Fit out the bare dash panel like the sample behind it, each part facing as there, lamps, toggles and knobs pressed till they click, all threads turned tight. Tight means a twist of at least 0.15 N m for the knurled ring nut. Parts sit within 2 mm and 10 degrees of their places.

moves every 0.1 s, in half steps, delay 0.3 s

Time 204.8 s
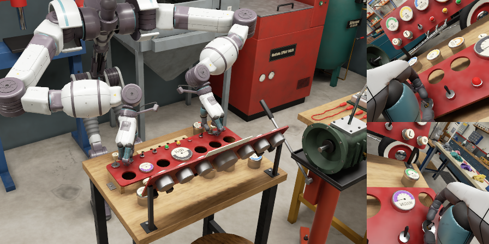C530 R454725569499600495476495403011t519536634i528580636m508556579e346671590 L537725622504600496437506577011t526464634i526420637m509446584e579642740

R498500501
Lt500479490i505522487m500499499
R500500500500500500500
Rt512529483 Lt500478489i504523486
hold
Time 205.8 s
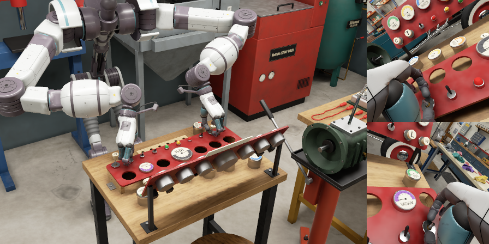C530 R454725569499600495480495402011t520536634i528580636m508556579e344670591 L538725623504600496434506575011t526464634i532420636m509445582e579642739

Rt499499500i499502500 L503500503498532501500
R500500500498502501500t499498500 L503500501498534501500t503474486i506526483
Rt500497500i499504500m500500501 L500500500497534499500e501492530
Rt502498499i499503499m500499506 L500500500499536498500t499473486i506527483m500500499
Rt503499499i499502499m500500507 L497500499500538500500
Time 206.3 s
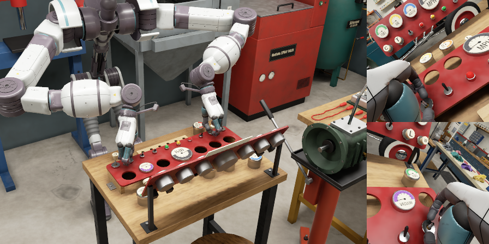C530 R453725569499600495479495402013t520535634i528581636m508556579e344671591 L537725622503600495451506587012t526464634i526420637m509445580e579642744

R498502501i499500499m500500507 L497500499498542501500t496472485i506528481
Rt502500500m500500507 L497500499498544501500
Ri499500500m500499506 L497500499498544501500
L499500498500542500500t493472485i506529481m500500499e500480506
Rm500500502 L501500497498528501500
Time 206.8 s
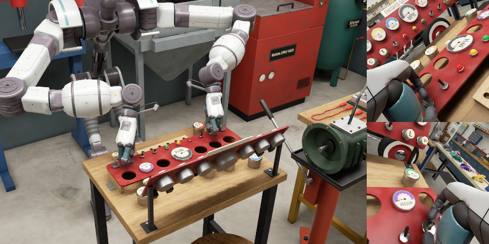C530 R453725569499600494478494403016t523533633i526584635m508555587e345670591 L538725622502600494481506598011t532464634i526419637m509445580e579640751

hold
hold
hold
Lt492473485i506529480
hold
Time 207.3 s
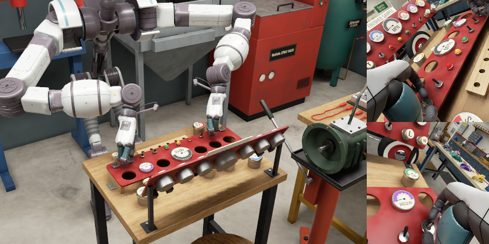C530 R453725569499600494478494403016t524533633i526584635m508554593e345671591 L537725622500600494503506600010t532463634i526420637m509445579e579637753

Lt496484493i503518491
L502500499t499498499i500502499
Lt500501500i500499500
L502500499500502500500
Lt500502500i500498500
Li500498500
Lt498504500i499496500m500501503
Lt495502500i500497499m500500507
Lt494501499i500499498m500502509
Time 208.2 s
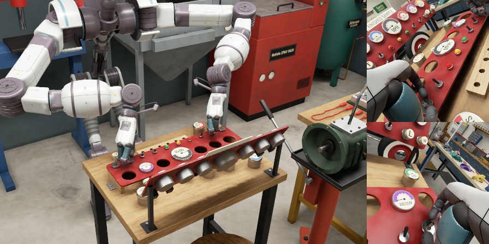C530 R453725569499600494478494403016t524533633i526584635m508554593e345671591 L537725622500600494504506600013t533465634i526418637m509445579e580637753

Lt494500499m500501509
R500492500500498500500 Lm500500507
R500474500500496500500
R495468498500482500500 L501492502
R488482492500456500500e436470506 L501474502500496500500m500500501
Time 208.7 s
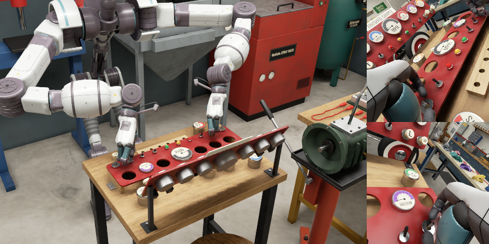C530 R453725569499600494478494403016t524533633i526584635m508554593e344670591 L537725622500600494504506600015t526467633i525416635m509447589e579637753

R482498488502436499500e407468516 L504468505502482499500
R478504487501428497500e397472524 L510482509502458499500
R478504487501428497500e397476528 L516500513502438499500
R480506487501426497500e405476532 L523508514500428500500
R483504485501426497500e418476531 L523506514499426498500
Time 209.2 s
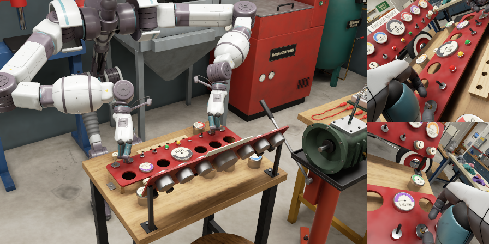C530 R452721568499600494505495400016t524533633i526584635m508554593e334665592 L538721622500600494499506600015t525467633i525416635m509446593e579636754

R481506486501424497500e428474529 L523508514499426498500
R480508487501426497500e441472524 L521510515501426497500
R480508487501432497500e455470518 L520508513501430497500
R481508486503436497500e474470510 L518510512501436497500
R486510486503440497500e484472504 L518514512501440497500
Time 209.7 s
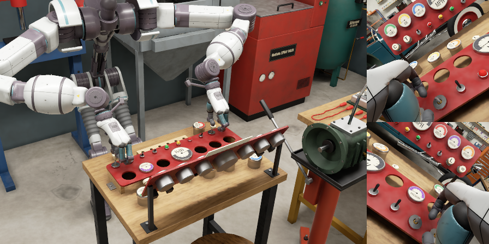C530 R447723565502600496565495424016t524533633i526584635m508554593e313659598 L543721626503600495443506582015t525467633i525416635m509446593e579640750

R486512486501442497500e494488502 L517518510504444499500
R490512491501460497500 L512516508504460499500
R498504494501482497500
L501504502
R501498502
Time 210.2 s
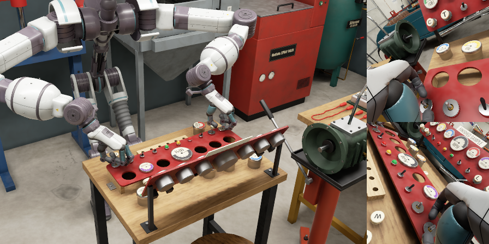C530 R442725562504600497595495471016t524533633i526584635m508554593e307653601 L548724630505600497408506538015t525467633i525416635m509446593e578643738

hold
hold
hold
R500502500
R500502500
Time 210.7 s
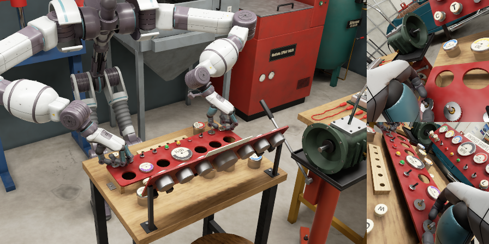C530 R442726562506600498597494478016t524533633i526584635m508554593e307653601 L549725630506600498405506531015t525467633i525416635m509446593e578643735

hold
hold
Rt500502500i500497500 Lt499498500i500502500
Rt500506500i501494500 Lt500494500i501506500
Rt500509500i501491500 Lt500491500i501509500
Rt500506500i500498499 Lt500501500i501510500
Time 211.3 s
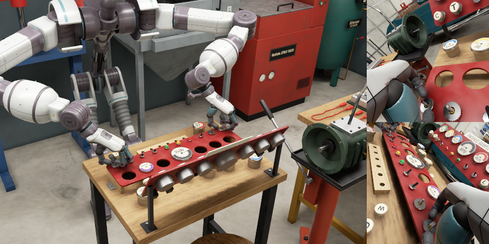C530 R442726561506600498597494478015t524533633i526583635m508554593e307653601 L549725630506600498405506531015t524467633i526416635m509446593e578643735

Rt501501498i501496497m500500499 Lt501495497i501506497m500500499
Rm500500498 Lt502483491i503515490m500500496
Rm500500497 Lt503472486i505523485
Rt500503499 Lt503472486i505524485m500500496
R498500501500502500500t500504499i500495499 L500500500500502500500t504470485i506527484m500500496
